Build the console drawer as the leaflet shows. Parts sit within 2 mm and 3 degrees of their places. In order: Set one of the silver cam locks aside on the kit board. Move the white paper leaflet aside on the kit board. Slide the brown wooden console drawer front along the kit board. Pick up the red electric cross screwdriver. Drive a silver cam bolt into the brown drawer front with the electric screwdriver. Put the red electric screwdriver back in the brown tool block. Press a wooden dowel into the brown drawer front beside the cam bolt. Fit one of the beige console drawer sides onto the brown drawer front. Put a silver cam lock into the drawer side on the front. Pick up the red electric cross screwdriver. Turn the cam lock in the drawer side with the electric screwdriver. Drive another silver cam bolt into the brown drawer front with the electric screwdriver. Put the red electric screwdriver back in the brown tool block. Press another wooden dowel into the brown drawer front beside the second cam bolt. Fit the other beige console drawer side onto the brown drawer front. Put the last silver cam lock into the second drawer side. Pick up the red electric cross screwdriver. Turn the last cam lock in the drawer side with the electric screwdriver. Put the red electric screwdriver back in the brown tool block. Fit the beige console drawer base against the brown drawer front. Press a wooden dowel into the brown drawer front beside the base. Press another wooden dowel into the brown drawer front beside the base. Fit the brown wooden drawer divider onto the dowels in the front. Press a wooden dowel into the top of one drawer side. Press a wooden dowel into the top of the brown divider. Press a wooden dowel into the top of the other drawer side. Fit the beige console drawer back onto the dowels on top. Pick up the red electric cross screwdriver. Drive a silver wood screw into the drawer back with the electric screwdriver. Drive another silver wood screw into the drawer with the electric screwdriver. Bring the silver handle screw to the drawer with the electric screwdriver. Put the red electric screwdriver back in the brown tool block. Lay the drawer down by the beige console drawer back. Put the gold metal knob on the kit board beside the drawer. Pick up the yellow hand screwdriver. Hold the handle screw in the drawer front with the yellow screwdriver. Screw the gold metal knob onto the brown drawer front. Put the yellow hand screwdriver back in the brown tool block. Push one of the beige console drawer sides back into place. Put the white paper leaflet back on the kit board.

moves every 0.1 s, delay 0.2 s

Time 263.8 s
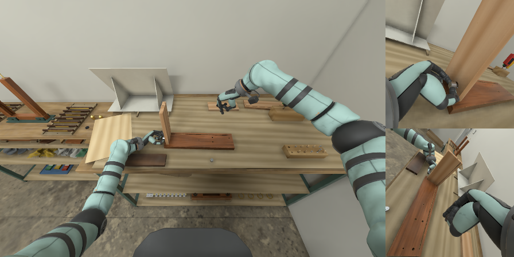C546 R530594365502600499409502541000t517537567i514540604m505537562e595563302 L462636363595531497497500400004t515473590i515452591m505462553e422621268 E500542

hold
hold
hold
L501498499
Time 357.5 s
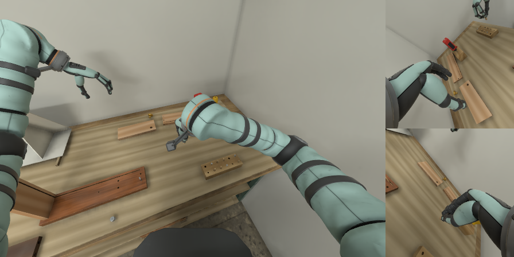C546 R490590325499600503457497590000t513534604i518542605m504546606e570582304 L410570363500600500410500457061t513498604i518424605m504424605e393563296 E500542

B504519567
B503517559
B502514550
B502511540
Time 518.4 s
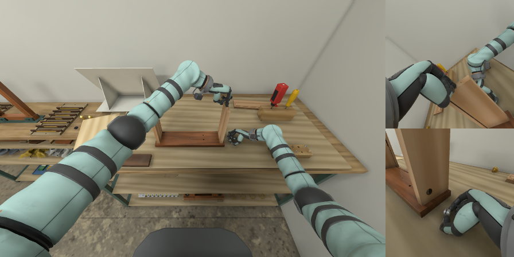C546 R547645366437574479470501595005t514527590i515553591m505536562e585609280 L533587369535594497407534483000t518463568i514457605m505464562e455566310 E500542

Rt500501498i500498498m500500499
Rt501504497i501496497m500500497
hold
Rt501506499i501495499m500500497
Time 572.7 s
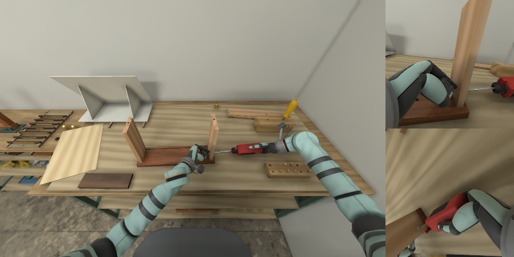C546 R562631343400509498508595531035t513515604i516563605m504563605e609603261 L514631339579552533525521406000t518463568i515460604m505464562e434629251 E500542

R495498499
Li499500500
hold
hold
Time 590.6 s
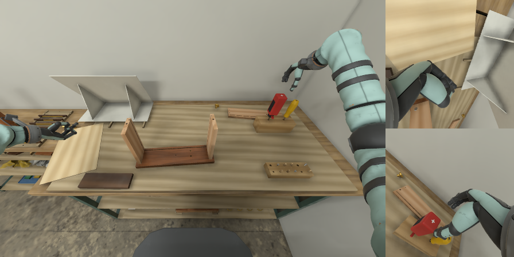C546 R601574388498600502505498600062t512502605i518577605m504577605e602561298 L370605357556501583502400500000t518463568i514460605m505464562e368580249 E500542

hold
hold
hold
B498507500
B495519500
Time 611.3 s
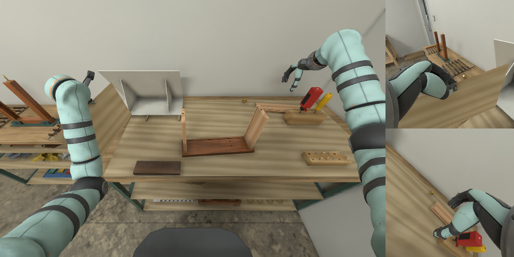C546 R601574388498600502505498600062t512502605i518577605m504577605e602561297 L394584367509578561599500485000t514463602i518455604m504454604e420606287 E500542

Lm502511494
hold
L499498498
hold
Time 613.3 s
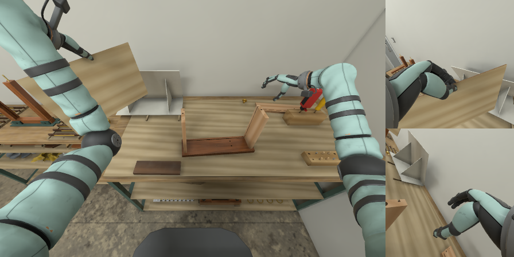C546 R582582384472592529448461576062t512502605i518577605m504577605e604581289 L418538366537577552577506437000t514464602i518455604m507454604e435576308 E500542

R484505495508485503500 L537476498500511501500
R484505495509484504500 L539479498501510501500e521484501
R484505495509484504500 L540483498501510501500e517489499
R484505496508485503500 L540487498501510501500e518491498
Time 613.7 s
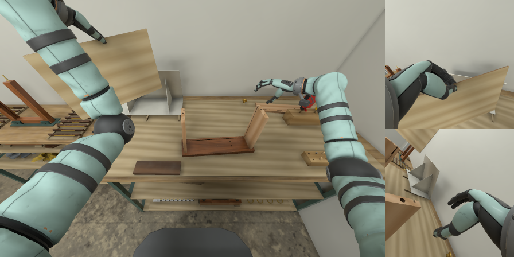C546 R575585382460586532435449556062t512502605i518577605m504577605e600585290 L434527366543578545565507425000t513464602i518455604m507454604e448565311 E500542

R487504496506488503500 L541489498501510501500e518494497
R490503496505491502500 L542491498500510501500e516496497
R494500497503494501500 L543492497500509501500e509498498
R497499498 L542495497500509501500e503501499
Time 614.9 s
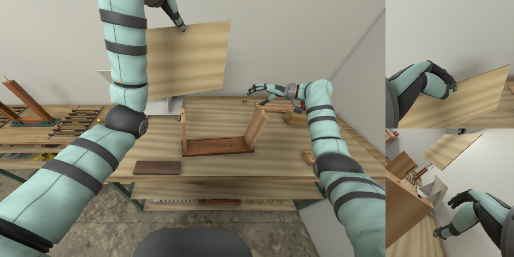C546 R568588381448579532427439532062t512502605i518577605m504577605e594586294 L493521365553581527530512405000t513464602i518455604m508454604e458558310 E500542

L551498498500508500500t506469479m497513492e496473501
L551498498501509500500e502471499
L547498498501508500500e506470497
L542499498501507500500m501512493e509473495
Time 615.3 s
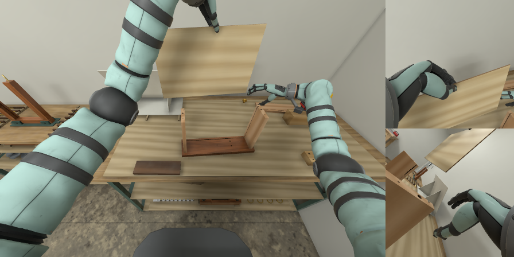C546 R568588381448579532427439532062t512502605i518577605m504577605e594586294 L516521365554582520518512402000t513463602i518455604m504454604e455548311 E500542

L529504499500505500500m502510494e507482496
L516510499500503500500e501492499
L505514499e494500502
L499514499e491503503
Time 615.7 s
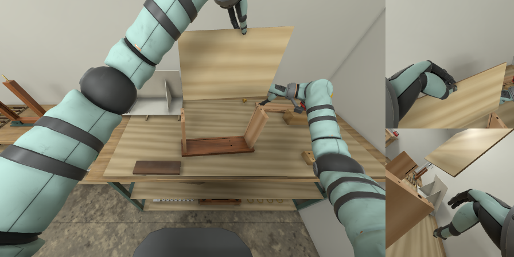C546 R567588381448579532427439532062t512502605i518577605m504577605e593586294 L533523364554583515509512401000t514463602i518455604m503454603e458536309 E500542

L498509498e494502502
hold
L499498498
hold
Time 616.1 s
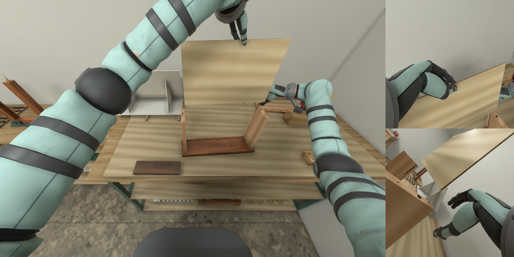C546 R568588381448579532427439532062t512502605i518577605m504577605e594586294 L534529364555582515508512401000t514463602i518455604m502455603e455537310 E500542

hold
hold
R497498498 L497498498
R496497498 L496498498
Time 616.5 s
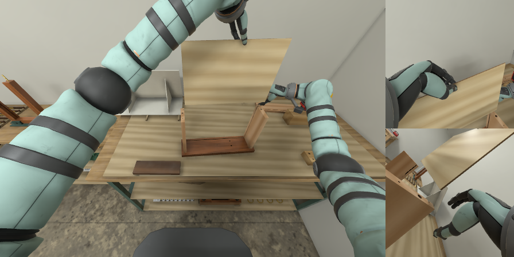C546 R568588381448579532427439532062t512502605i518577605m504577605e593586294 L534529365554583515508512401000t514463602i518455604m502455603e454537310 E500542

hold
hold
hold
hold
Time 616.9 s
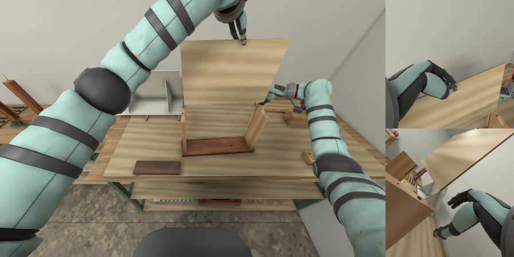C546 R567588381448579532427439532062t512502605i518577605m504577605e594586294 L534529365555582515508512401000t514463602i518455604m502455603e454537310 E500542

hold
hold
Lt505469480i498524485m502511494
hold
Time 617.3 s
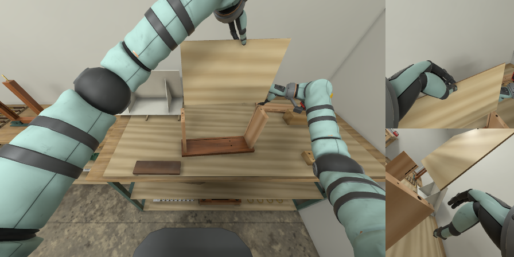C546 R567588381448579532427439532062t512502605i518577605m504577605e594586294 L534529365555583515508512401000t514463602i518455604m502455603e454537310 E500542

hold
L499500498501500501500
L499501498501499502500
L499502498501499502500
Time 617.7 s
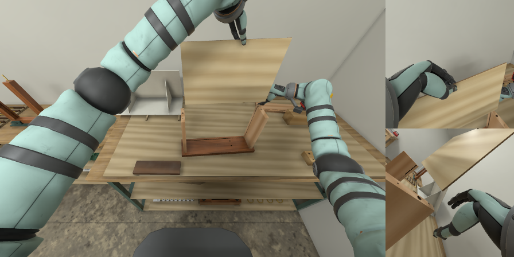C546 R567588381448579532427439532062t512502605i518577605m504577605e594586294 L534529365554583515508512401000t514463602i518455604m503454604e454537310 E500542

L499502497502499502500
L498502497502499502500
L498501498501499502500
hold
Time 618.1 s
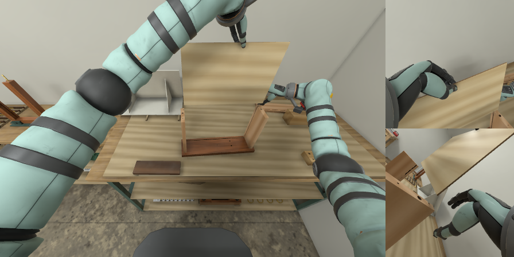C546 R567588381448579532427439532062t512502605i518577605m504577605e593586294 L534531364551584518509515402000t514463602i518455604m504454604e454538310 E500542

hold
hold
hold
hold
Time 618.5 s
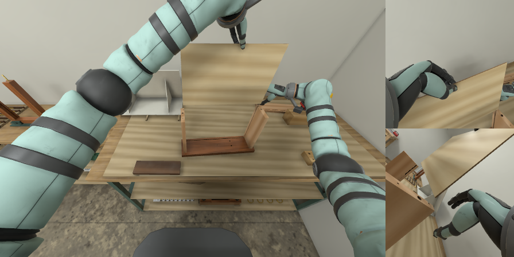C546 R567588381448579532427439532062t512502605i518577605m504577605e593586294 L534531365550585518510515402000t514463602i518455604m504454604e454538310 E500542

hold
hold
L498500498
L498501498500500501500
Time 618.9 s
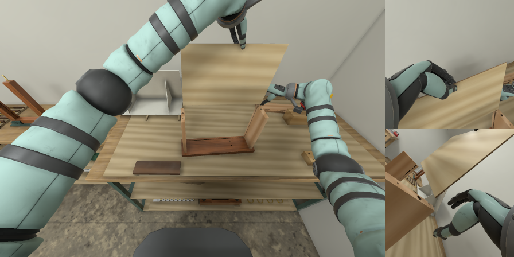C546 R567588381448579532427439532062t512502605i518577605m504577605e594586294 L534531365550585518510515402000t514463602i518455604m504454604e454538310 E500542

L499500498500499501500
L499500498500499501500
L499501498500499501500
L498501498500499501500
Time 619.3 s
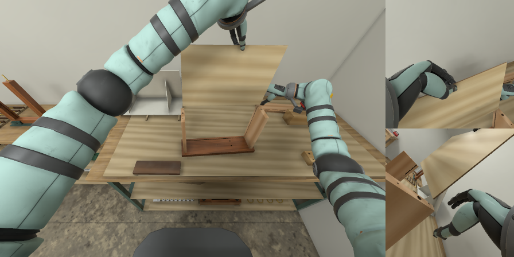C546 R567588381448579532427439532062t512502605i518577605m504577605e594586294 L534532364549585519511515402000t514463602i518455604m504454604e455538310 E500542

L498499498
Lt504470480
hold
hold
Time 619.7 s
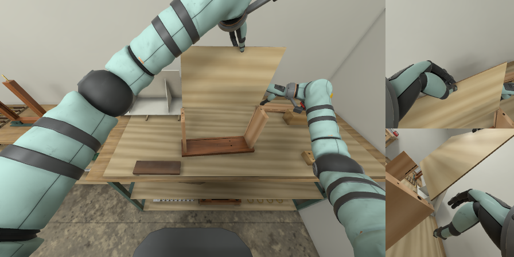C546 R567588381448579532427439532062t512502605i518577605m504577605e593586294 L534533365548586519511515402000t514463602i518455604m504454604e455539310 E500542

hold
hold
hold
hold
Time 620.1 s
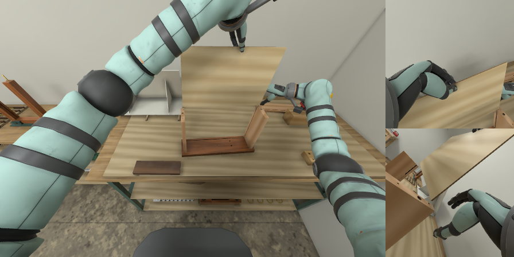C546 R567588381448579532427439532062t512502605i518577605m504577605e593586294 L534533364548586519511515402000t514463602i518455604m504454604e455538310 E500542

L499498498500500501500
hold
hold
L498497498
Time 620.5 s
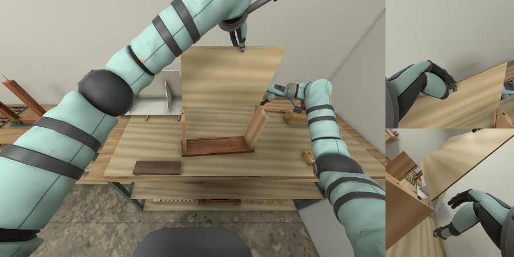C546 R567588381448579532427439532062t512502605i518577605m504577605e594586294 L534533364547586519511515402000t514463602i518455604m504454604e455538310 E500542

L498497497501499501500
hold
L499498498500500500500
hold
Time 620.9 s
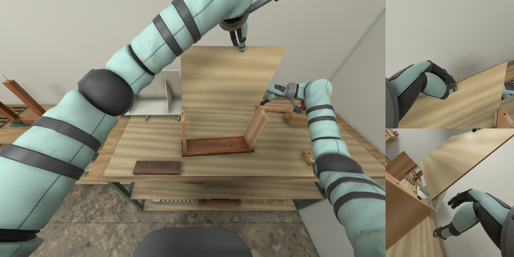C546 R567588381448579532427439532062t512502605i518577605m504577605e594586294 L534533364546586520512516402000t514463602i518455604m504454604e455538310 E500542

hold
hold
hold
hold
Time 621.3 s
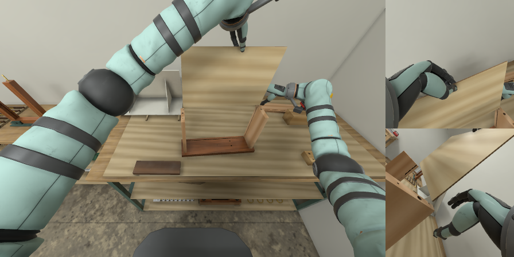C546 R567588381448579532427439532062t512502605i518577605m504577605e593586294 L534533364547586519512516402000t514463602i518455604m504454604e456538310 E500542

L497499498
L497500498
L497500498
L497500498
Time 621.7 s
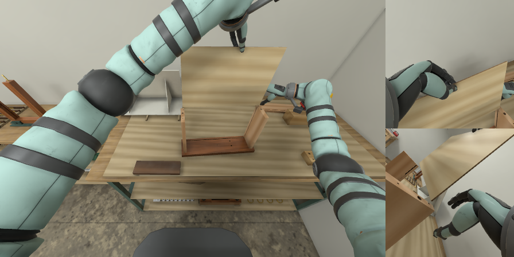C546 R567588381448579532427439532062t512502605i518577605m504577605e593586294 L534534364547586520512516402000t514463602i518455604m504454604e455538310 E500542

L498500499
L498500499
L499500498
L499501498
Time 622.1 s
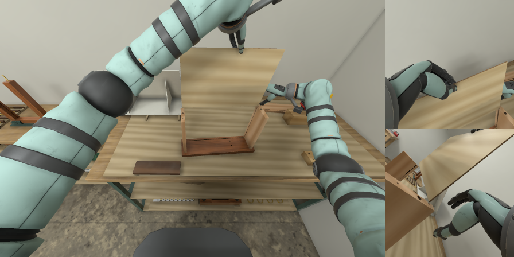C546 R567588381448579532427439532062t512502605i518577605m504577605e594586294 L533534364547586520512516402000t514463602i518455604m504454604e455539310 E500542

L498501498
L498501498
hold
hold
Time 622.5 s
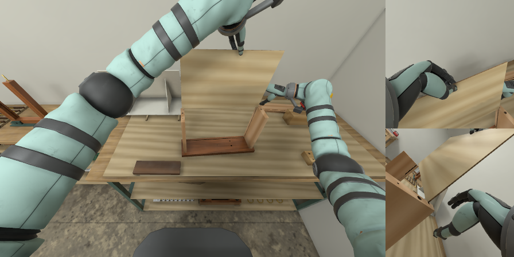C546 R567588381448579532427439532062t512502605i518577605m504577605e593586294 L533536364547586520512516402000t514463602i518455604m504454604e454540310 E500542

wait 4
L499498498
hold
hold
hold
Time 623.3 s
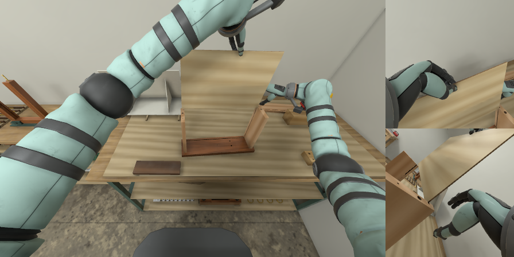C546 R567588381448579532427439532062t512502605i518577605m504577605e594586294 L533536364547586519512516402000t514463602i518455604m504454604e455540310 E500542

L500498497
L502498497
L502498498
L502499498
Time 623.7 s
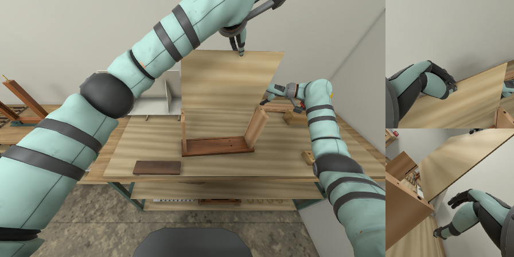C546 R567588381448579532427439532062t512502605i518577605m504577605e594586294 L534536364547586519512516402000t514463602i518455604m504454604e455540310 E500542

hold
hold
L497500498i498525484
L497501498500500499500
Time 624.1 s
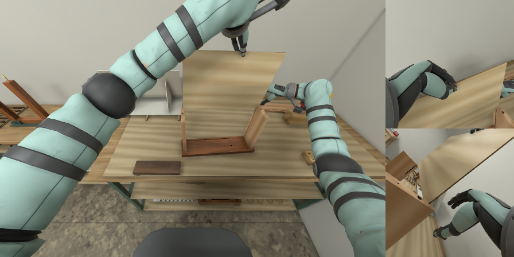C546 R567588381448579532427439532062t512502605i518577605m504577605e593586294 L535536364547586519512516402000t514463602i518455604m504454604e456540310 E500542

L497501498
L497501498500500499500
L497501498
L497501498500500499500
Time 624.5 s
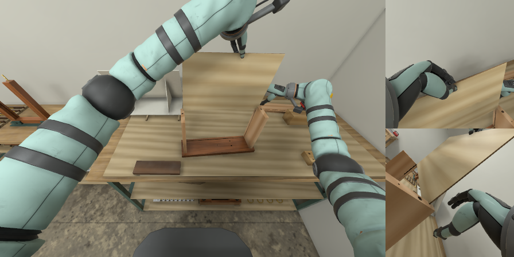C546 R567588381448579532427439532062t512502605i518577605m504577605e594586294 L535537364548586519512516402000t513463602i518455604m504454604e455541310 E500542

hold
hold
hold
L499493498
L499489498
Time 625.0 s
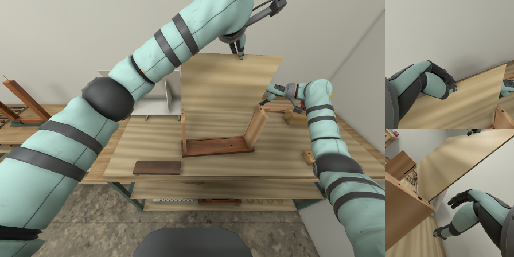C546 R567588381448579532427439532062t512502605i518577605m504577605e594586294 L534538364548585519512515402000t513463602i518455604m504454604e454542311 E500542

L498488498
L498488498
L498488498
L498489498
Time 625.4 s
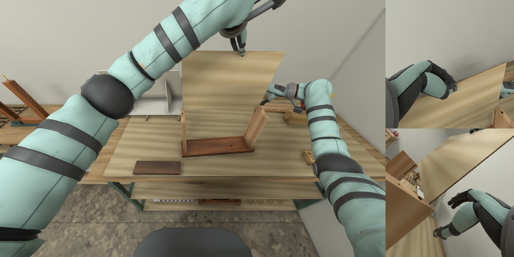C546 R567588381448579532427439532062t512502605i518577605m504577605e593586293 L534536364548585519512515402000t513463602i518455604m504454604e455540310 E500542

L498492499
hold
L499497498
hold
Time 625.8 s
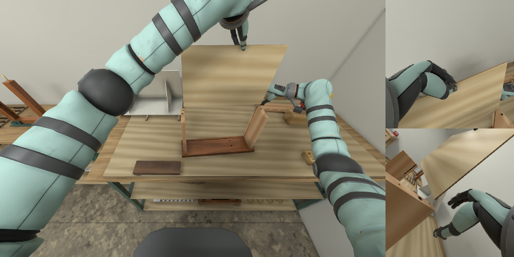C546 R567588381448579532427439532062t512502605i518577605m504577605e593586294 L534532364548585519512515402000t513463602i518455604m504454604e456538310 E500542

hold
hold
hold
L497500498t503470481m501512493
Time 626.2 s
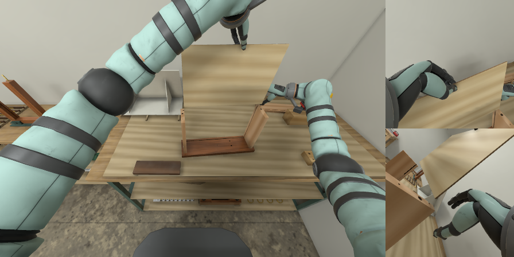C546 R567588381448579532427439532062t512502605i518577605m504577605e593586294 L534532364548585519512515402000t513463602i518455604m504454604e456538310 E500542

L497501499500499501500
L497501499
L498501499
L498502499500499501500
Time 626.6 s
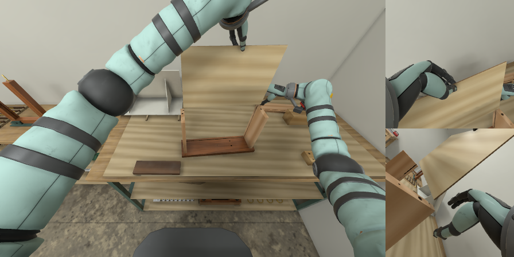C546 R567588381448579532427439532062t512502605i518577605m504577605e594586294 L534532364548586520513515402000t513464602i518455604m501455603e456538310 E500542

L497501498
L498500498
hold
hold
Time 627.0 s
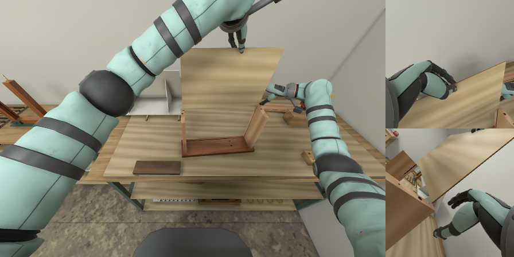C546 R567588381448579532427439532062t512502605i518577605m504577605e593586294 L533534364547586520514515402000t513464602i517455604m501455603e455539310 E500542

hold
Lm503512492
hold
hold
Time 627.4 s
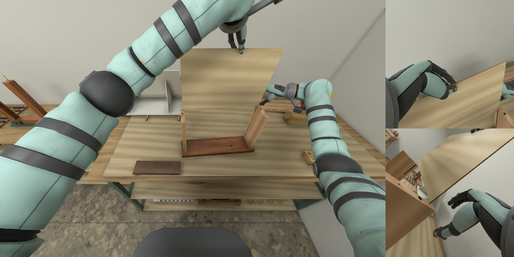C546 R567588381448579532427439532062t512502605i518577605m504577605e593586294 L534534364547586520514515402000t513464602i517455604m501455603e455539310 E500542

L498498498m499510494
L498499497
hold
L499499497m501512493
